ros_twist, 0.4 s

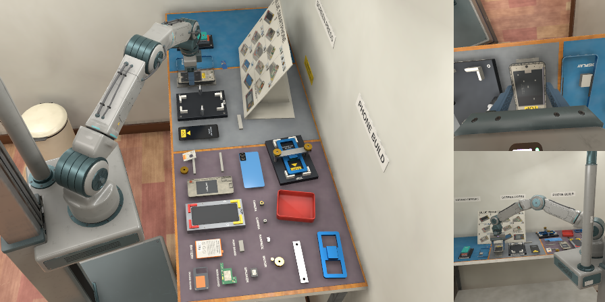R 515 507 41, 0 1 -100, 24 97 1, 68. Base. Camera 183 -794 1238, 22 58 -78, 94 -35 0

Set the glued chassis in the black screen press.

twist: {linear: {x: -0.026, y: -0.166, z: 0.121}, angular: {x: 0.00, y: 0.00, z: 0.00}}
gripper: {position: 0.063}
cmd_vel: {linear: {x: 0.000, y: 0.000}, angular: {z: 0.000}}
